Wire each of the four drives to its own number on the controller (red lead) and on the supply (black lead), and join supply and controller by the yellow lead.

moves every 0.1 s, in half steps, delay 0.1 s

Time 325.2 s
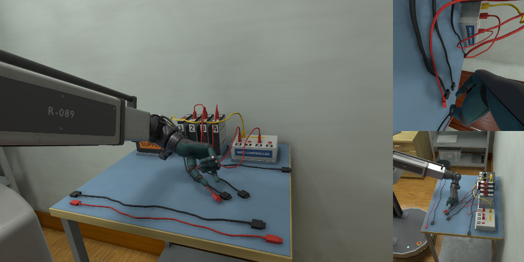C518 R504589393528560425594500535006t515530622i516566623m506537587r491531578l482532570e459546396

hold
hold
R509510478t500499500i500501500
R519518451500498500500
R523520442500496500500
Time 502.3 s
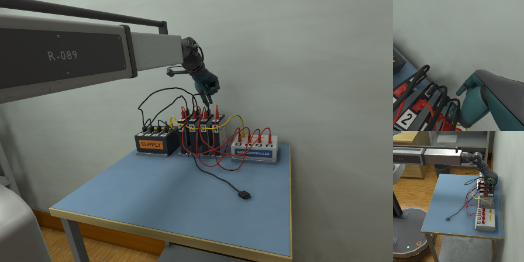C518 R511548473522597492535500593011t515527621i515569623m506536586r492531578l482532570e484500427

R510452435495506496500m500500501
R492474416495506496500
R479492406496506494500
R473500401494508493500
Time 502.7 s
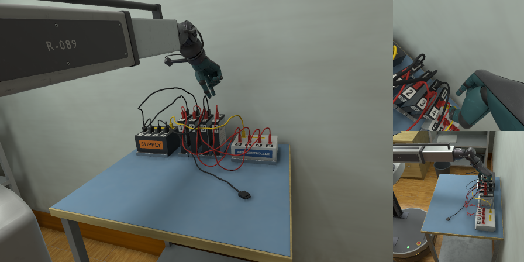C518 R511539455525596488540501592014t515524621i515570623m506536587r492532578l482532570e481491411

R471502400493508495500
R471504400493506495500
R474506402492508492500
R483516402489512489500
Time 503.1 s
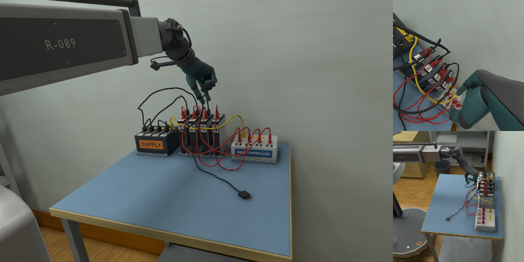C518 R505540433529594483545502589014t515524622i515570623m506536587r492532578l482532570e471492392

R493528404488516488500
R505540413485520485500
R518548423482522481500
R525554432481524479500
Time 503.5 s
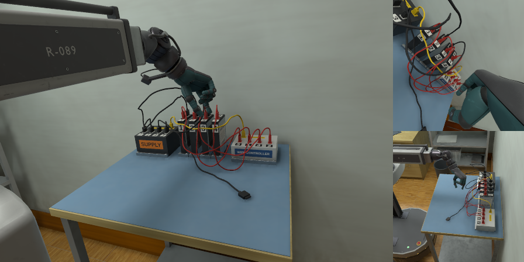C518 R505546414536589471555504583014t515524622i515570623m506536587r492532578l482532570e466497382

R528558436481524479500
R530566445481524479500
R531574452481524479500
R532586466481524479500
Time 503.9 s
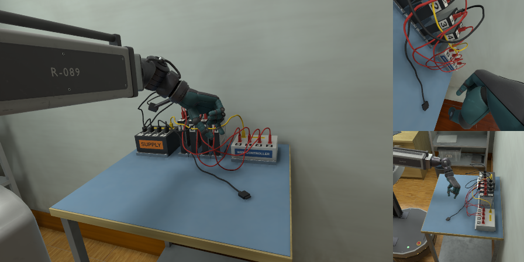C518 R512559400542578453570505571014t515524622i515570623m506536587r492532578l482532570e464511379

R534596477483522480500
R532600492486520483500
R529596504487516486500
R523578508489512489500
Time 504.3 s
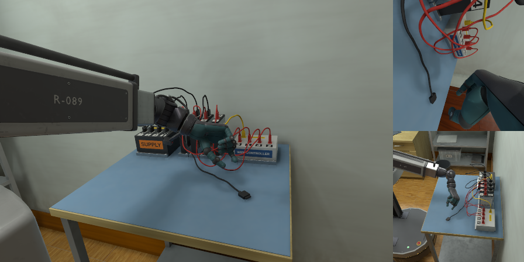C518 R518579395543565438581502558014t515524622i515570623m506536587r492532578l482532570e466532385

R515556504494508493500
R507528503497504497500
R504510502
hold
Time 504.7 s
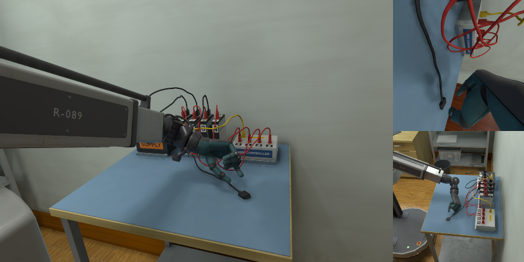C518 R521589396543560433584500554014t515524622i515570623m506536587r492532578l482532570e469546391

hold
hold
R510514487500502500500
R520526474
R520532474500502500500
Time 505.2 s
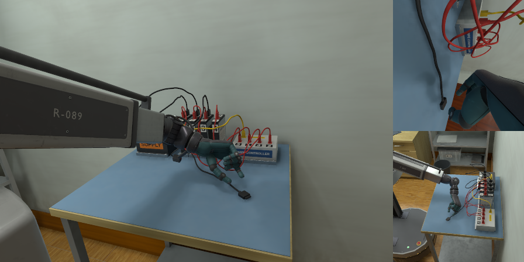C518 R522590394543560432585500553014t515524622i515570623m506536587r492532578l482532570e470547390

R515532480500502500500
R509528489
R503524497
R502514501
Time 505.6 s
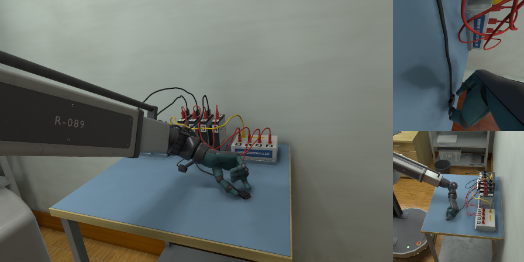C518 R525597390542560432585500552014t515524622i515570623m506536587r492532578l482532570e472553387

hold
Rt502506499i501497500m500500499l501500500
Rt503514497i502489498m500499496r500499496l501500497
Rt504521494i503480496m500498496l502499496
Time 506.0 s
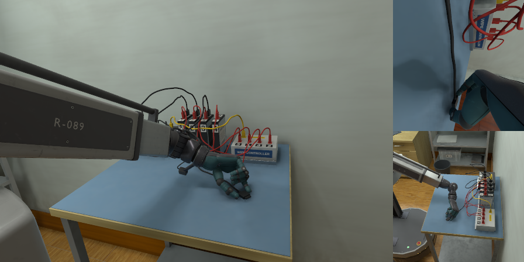C518 R525598390542560432585500552012t513526621i515570623m506536586r492532578l482532570e472554387

R502504501502500501500t503518495m500498496r500499496
Ri503483496m500498496r500499496l502499496
Rt503515495i503482495m500498496r500499496l501499496
R501504503497500501500t503516494i503481495m500499496r500499496l501499496
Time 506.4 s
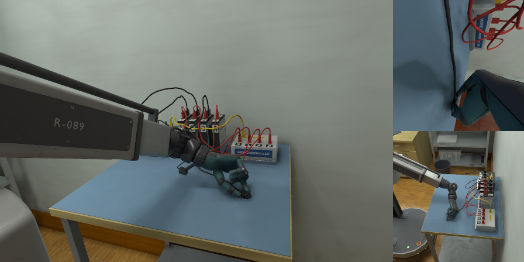C518 R525598390542560432585499552002t514532620i515566622m507533581r492530573l483530564e472554387

Rm500499496r500499496l501500496
R500504500502500501500m500499496r500499496l501500497
Rm500499496r500499496l501500497
Rm500499496r500499496
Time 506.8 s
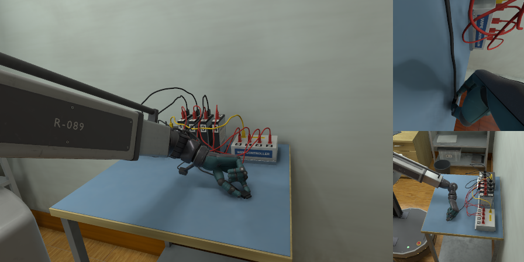C518 R525598390542560432585499552001t514533620i515566622m507532577r492529569l484530560e472554387

hold
Rm500500497r500500496l500501499
hold
R502502501
R502494501m500501497r499500497l500501500
R500470500
R492446499501500503500t502513496i502484496
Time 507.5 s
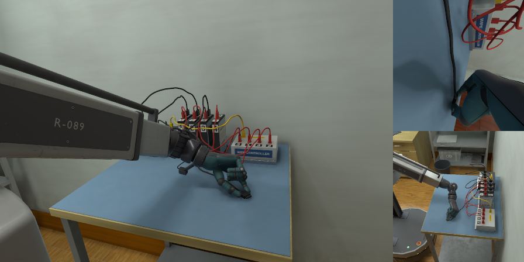C518 R525598390542560432585499552001t514533620i515566622m507532572r492528565l483531557e472553387

R462442486503496503500t501506498i501491498l501500500
R433448474507492503500t501504499i501493499
R415460470511488505500t501506499i501492499
R412472477511488505500t501509497i501490498
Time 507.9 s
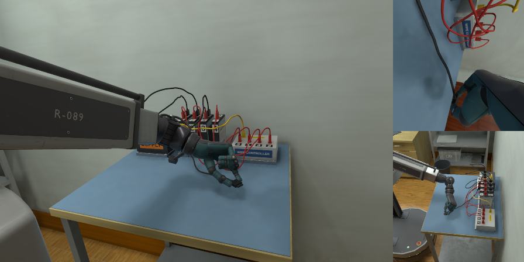C518 R517586387543563436583499555003t515531621i515566622m507533570r492528564l483531556e465542380

R429480502508490506500t502512496i502488497
R451484527507492505500t502514495i502486497
R461486540507494505500t502516494i503484496
R461486540507494505500t502514495i502487497
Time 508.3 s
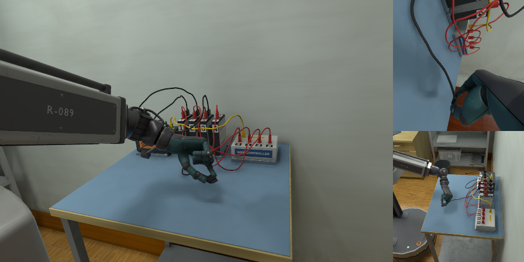C518 R500580388546570445578498562002t515532621i515565623m507533570r492528564l483531556e450534374

R457484538507492505500t501507498i501493499
R453482539507492505500t501506499i500494499
R451482538507494505500
R451480538506494507500
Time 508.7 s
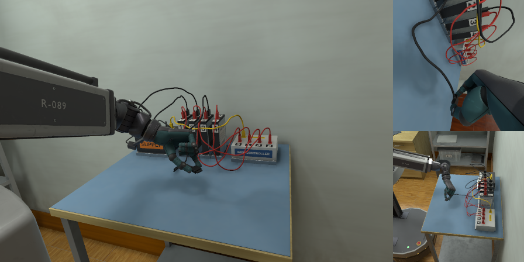C518 R490576397546574451575497566003t515531621i516566623m507533570r492528564l483531556e443529378

R452480536508492508500t501509497i501491498
R453478534508492508500t501508497i501493498
R454478532508492508500t501510496i501491498
R455474533508492508500t501512496i502488498
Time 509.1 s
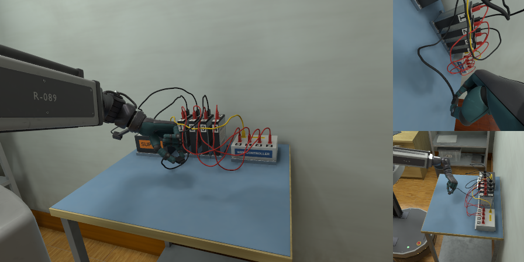C518 R480573404545578457572497570003t515531621i515566623m507533570r492528564l483531556e437525380

R456460542511490511500t501513495i502486497
R457444554515486515500t501506498i501492498
R484434552516486518500t501509498i501490498
R514428548516486518500t502511496i502488497
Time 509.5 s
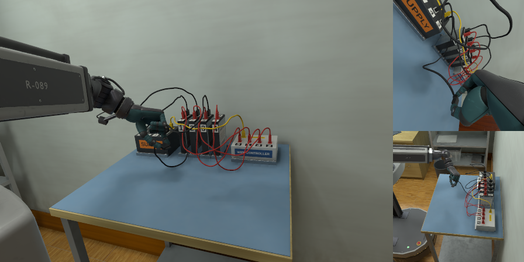C518 R469564413542585467566496575002t514532621i516566623m507533570r492528564l483531556e432516382

R538428538514486517500t502514495i502486497
R551432528514486517500t502516494i502484496
R552434520515486515500t502517493i502482495
R549438517513488514500
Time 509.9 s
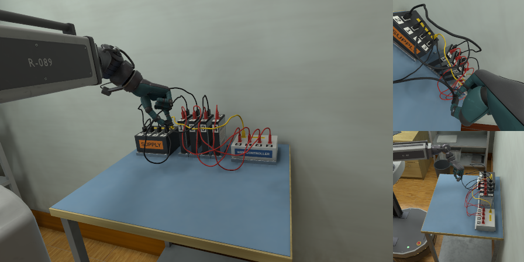C518 R475548422533593481558496581002t514532621i516566623m507533570r492528564l483531556e442501383

R551446522513490516500t503518494i503481495
R555456534513490516500
R560468558511490515500
R567480577508490517500t502515495i502484496
